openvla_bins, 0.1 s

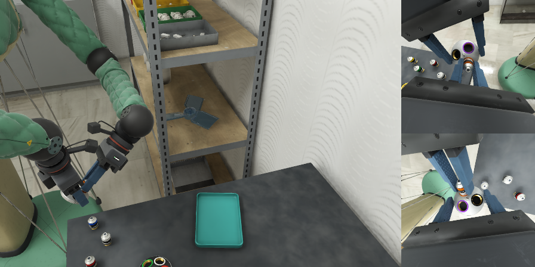R -314 145 801, 5 64 77, 65 56 -51, 70. L -295 131 821, -62 78 -7, -41 -25 87, 22. Camera 717, 0 -79 -62

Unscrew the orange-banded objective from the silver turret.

128 128 128 128 128 128 138 128 128 129 121 136 127 76
